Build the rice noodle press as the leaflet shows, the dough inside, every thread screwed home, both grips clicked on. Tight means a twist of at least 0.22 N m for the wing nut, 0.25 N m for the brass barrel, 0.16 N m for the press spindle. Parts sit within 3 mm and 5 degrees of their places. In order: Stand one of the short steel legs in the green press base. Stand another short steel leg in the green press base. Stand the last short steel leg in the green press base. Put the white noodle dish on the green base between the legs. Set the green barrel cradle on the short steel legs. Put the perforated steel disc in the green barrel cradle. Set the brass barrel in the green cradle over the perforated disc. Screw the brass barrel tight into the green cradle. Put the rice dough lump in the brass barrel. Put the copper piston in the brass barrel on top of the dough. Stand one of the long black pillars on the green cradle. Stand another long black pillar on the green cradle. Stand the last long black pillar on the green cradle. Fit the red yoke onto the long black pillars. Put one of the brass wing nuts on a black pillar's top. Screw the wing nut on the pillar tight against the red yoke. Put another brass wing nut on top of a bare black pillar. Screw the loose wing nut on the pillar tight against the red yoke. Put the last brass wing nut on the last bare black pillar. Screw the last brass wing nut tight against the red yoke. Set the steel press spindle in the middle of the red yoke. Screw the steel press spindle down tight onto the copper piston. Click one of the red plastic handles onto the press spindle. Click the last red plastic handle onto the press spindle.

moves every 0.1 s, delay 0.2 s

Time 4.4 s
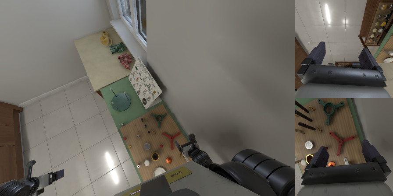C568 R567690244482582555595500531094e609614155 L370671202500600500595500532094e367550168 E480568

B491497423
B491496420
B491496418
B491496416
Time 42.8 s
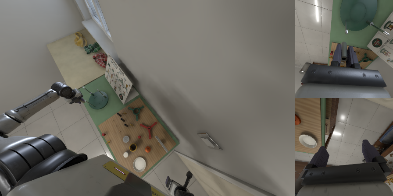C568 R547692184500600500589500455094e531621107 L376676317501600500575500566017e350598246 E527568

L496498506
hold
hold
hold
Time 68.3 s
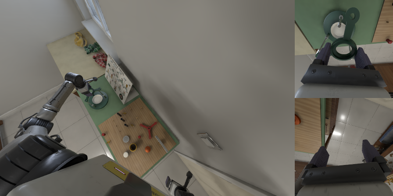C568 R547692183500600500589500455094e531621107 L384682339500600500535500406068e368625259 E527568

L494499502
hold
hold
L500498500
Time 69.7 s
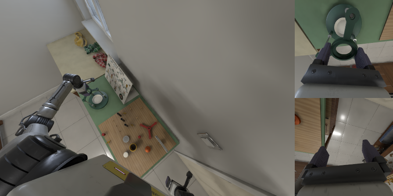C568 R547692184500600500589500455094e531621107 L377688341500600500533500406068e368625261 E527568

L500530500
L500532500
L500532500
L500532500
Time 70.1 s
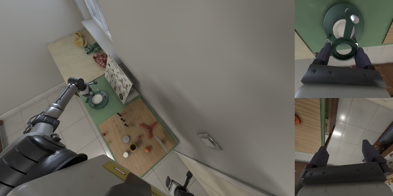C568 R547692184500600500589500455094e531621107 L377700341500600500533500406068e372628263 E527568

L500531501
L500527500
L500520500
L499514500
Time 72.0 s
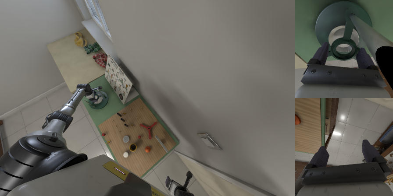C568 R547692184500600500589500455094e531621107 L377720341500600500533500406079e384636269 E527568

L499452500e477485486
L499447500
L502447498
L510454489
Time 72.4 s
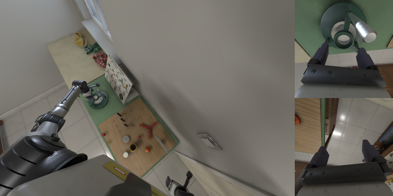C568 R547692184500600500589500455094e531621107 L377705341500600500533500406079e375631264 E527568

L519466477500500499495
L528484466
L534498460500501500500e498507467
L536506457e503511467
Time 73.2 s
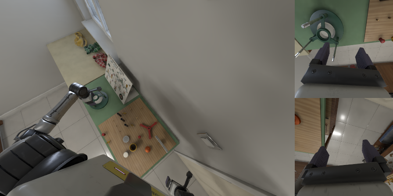C568 R547692184500600500589500455094e531621107 L396686319499600500532501405074e367628243 E527568

L535516459
L535516460
L535515459500501500500
L534515459
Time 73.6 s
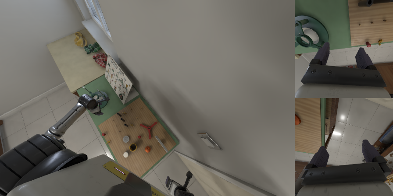C568 R547692184500600500589500455094e531621107 L411693301500600500531500405074e371632231 E527568

L534516459e518511471
L534516459e521511471
L535515459e521509472
L535515460500501500500e521507473
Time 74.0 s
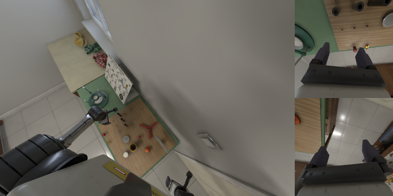C568 R547692184500600500589500455094e531621107 L426699284500600500531500405074e378637219 E527568

L535516460e522506473
L534517459e523505473
L533518460e523505474
L531521463e523505477
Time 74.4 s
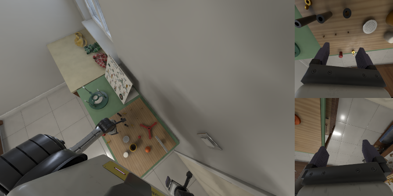C568 R547692184500600500589500455094e531621107 L441706266500600500530500405074e387640208 E527568

L528524467500501499500e522504482
L518527478
L508527489500500500500
L502521497
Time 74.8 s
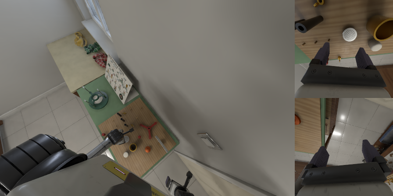C568 R547692184500600500589500455094e531621107 L455715250500600500529500404074e397642198 E527568

L501513500
L500506500
L500502500
hold
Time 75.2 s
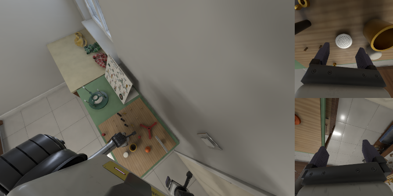C568 R547692184500600500589500455094e531621107 L457724247500600500529500404074e401644198 E527568

hold
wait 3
L500508501
L500515501
L501519500
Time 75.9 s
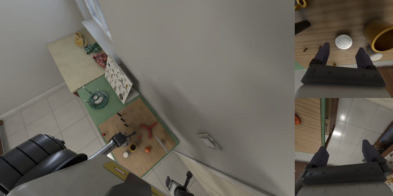C568 R547692184500600500589500455094e531621107 L457725247500600500529500404074e401644198 E527568

L501518500
L500514500
L500509500
hold
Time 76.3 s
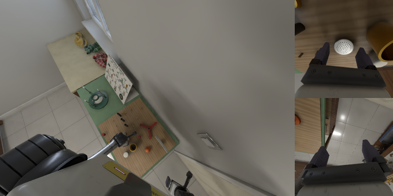C568 R547692184500600500589500455094e531621107 L457732248500600500529500404074e403646200 E527568

L500501500
L500500500500500500476
hold
hold
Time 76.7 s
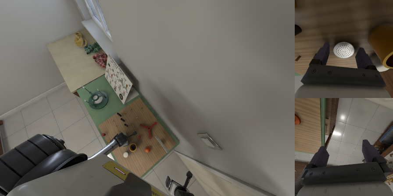C568 R547692184500600500589500455094e531621107 L457735247500600500529500404074e404647201 E527568

hold
hold
hold
hold
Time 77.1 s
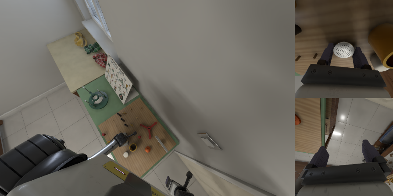C568 R547692184500600500589500455094e531621107 L457735247500600500529500404055e404647201 E527568

hold
L500489501
L499477502
L494466506
L488461513
L479466524
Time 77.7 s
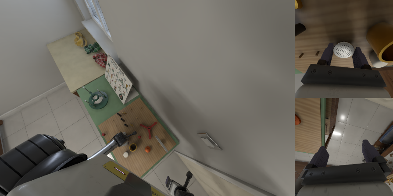C568 R547692184500600500589500455094e531621107 L457730248500600500529500404055e402646200 E527568

L471474534e479495516
L467479539500499501500
L467481540
L467482540
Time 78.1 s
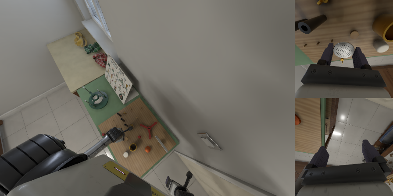C568 R547692184500600500589500455094e531621107 L449716257500600500529500404055e393642203 E527568

L466483540500499500500
L467483540
L467482539
L467482539e482491525
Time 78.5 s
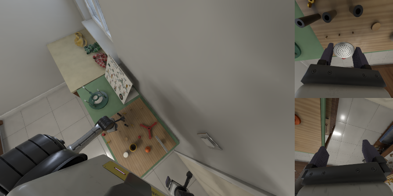C568 R547692184500600500589500455094e531621107 L434708274500600500531500405055e383640214 E527568

L466482539e484491524
L466482540500499500500
L467482540
L467482540
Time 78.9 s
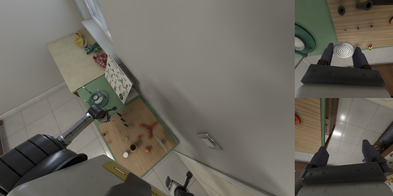C568 R547692184500600500589500455094e531621107 L420700291500600500531500405055e375636225 E527568

L467482539
L466482539500499500500
L466483539e493490526
L466485540
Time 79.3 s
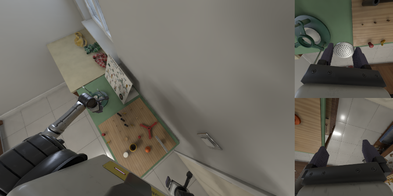C568 R547692184500600500589500455094e531621107 L405692308500600500532500405055e369630237 E527568

L466488540
L465492541501499501500
L466498540
L471512535
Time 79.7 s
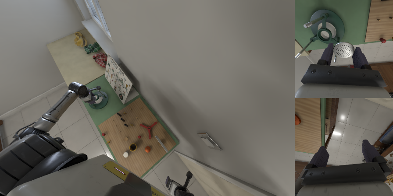C568 R547692184500600500589500455094e531621107 L391686325500600499532499405055e366625249 E527568

L478526527
L488538514
L497545504
L501542499
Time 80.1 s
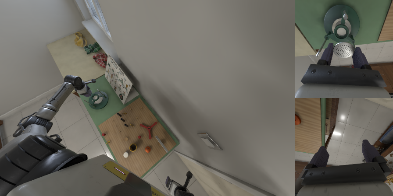C568 R547692184500600500589500455094e531621107 L378690340500600500533500406055e368625261 E527568

L502534499
L501523499
L501514499
L500507499
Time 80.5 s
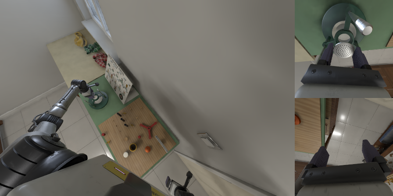C568 R547692184500600500589500455094e531621107 L377707341500600500533500406055e376631265 E527568

hold
hold
hold
hold
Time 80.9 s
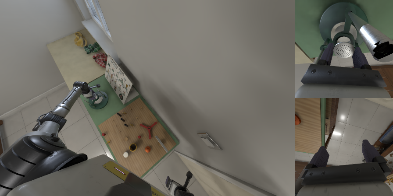C568 R547692184500600500589500455094e531621107 L377711341499600500533501406055e378632266 E527568

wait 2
L500506500499500499500
L500512500
L501514500
L501511500
L500508500
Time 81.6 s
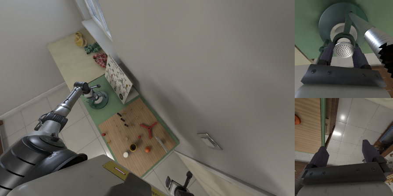C568 R547692184500600500589500455094e531621107 L377713341501600500533499406055e379633267 E527568

L499506500
hold
hold
hold
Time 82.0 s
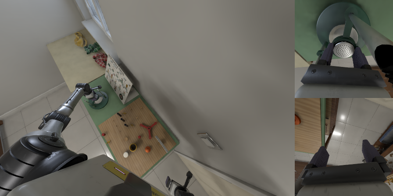C568 R547692184500600500589500455094e531621107 L377717341500600500533499406055e381634268 E527568

L500500501500500500511
hold
hold
hold
hold
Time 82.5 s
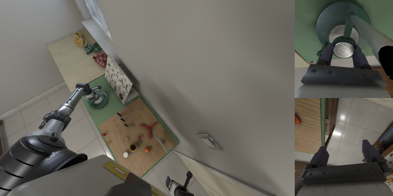C568 R547692184500600500589500455094e531621107 L377718341500600500533500406060e382634269 E527568

hold
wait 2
L501489500
L501476500
L499462500e482489488
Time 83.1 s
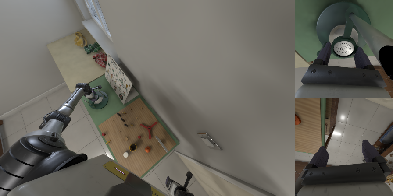C568 R547692184500600500589500455094e531621107 L377717341500600500533499406066e382634269 E527568

L498453500
L499447500
L501447498499500500512
L512458486499499500500
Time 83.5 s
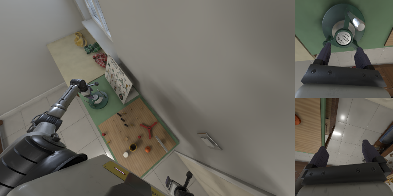C568 R547692184500600500589500455094e531621107 L377700341500600500533500406066e374630264 E527568

L524473472
L532490461500499499500
L535501458500498499500
L536507458e504512468
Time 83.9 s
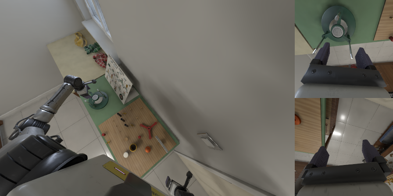C568 R547692184500600500589500455094e531621107 L384684333500600500534500406077e366623257 E527568

L536510458499499500500e507514469
L535512458500498500500
L535513458
L535514459
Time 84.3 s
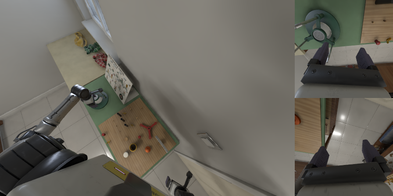C568 R547692184500600500589500455094e531621107 L399687315500600500536500407078e367627243 E527568

L535514459499499500500
L535514459499498500500e515513472
L535514459e517513470
L535514459500499499500
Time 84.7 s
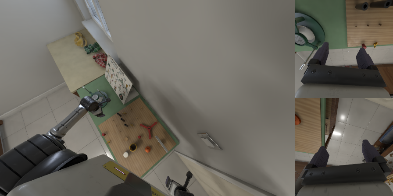C568 R547692184500600500589500455094e531621107 L414693298500600500538500408078e371632231 E527568

L534514459500498499500
L534514459
L535514459500499500500
L535513459500499500500
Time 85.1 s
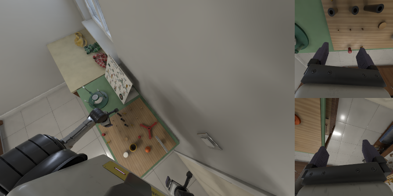C568 R547692184500600500589500455094e531621107 L429699280500600500541499409078e378637218 E527568

L535513459500498500500e525507469
L534514459e527506469
L535514459500499500500
L535513459500499500500
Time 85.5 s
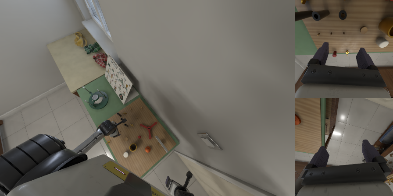C568 R547692184500600500589500455094e531621107 L444705262500600500543500410078e388640206 E527568

L534513459500499500500
L533513460500499500500
L531513463500498500500
L526510470
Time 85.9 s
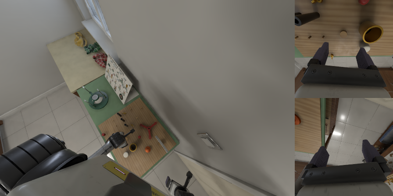C568 R547692184500600500589500455094e531621107 L459711245500600500544500410078e399641194 E527568

L520508476
L514505483
L509503489
L504501495
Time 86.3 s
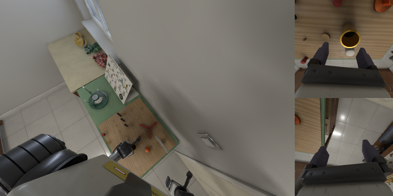C568 R547692184500600500589500455094e531621107 L470715233500600500545500411078e408640187 E527568

hold
hold
hold
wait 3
L506507503
